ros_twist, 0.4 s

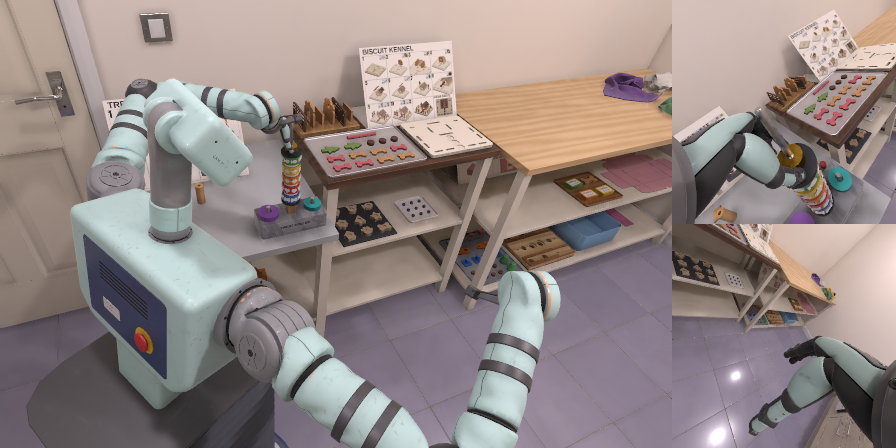R 430 -499 267, 0 0 -100, 100 0 0, 81, tips 13 -10 103, 18 89 104, 3 90 105. L 578 205 291, 28 -24 -93, -71 -71 -3, 20, tips 13 -16 105, 13 -62 105, 6 -36 62. Base. Camera -212 -526 942, 62 43 -65, 62 -78 8

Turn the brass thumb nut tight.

right_twist: {linear: {x: 0.000, y: 0.000, z: 0.000}, angular: {x: 0.00, y: 0.00, z: 0.00}}
right_gripper: {position: 0.081}
right_thumb: {thumb_x: 0.000, thumb_y: 0.000, thumb_z: 0.000}
right_index: {index_x: 0.000, index_y: 0.000, index_z: 0.000}
right_middle: {middle_x: 0.000, middle_y: 0.000, middle_z: 0.000}
left_twist: {linear: {x: 0.001, y: -0.001, z: -0.002}, angular: {x: -0.01, y: 0.03, z: -1.02}}
left_gripper: {position: 0.001}
left_thumb: {thumb_x: 0.001, thumb_y: -0.019, thumb_z: -0.005}
left_index: {index_x: 0.002, index_y: 0.021, index_z: -0.005}
left_middle: {middle_x: 0.000, middle_y: 0.000, middle_z: -0.007}
cmd_vel: {linear: {x: 0.000, y: 0.000}, angular: {z: 0.000}}
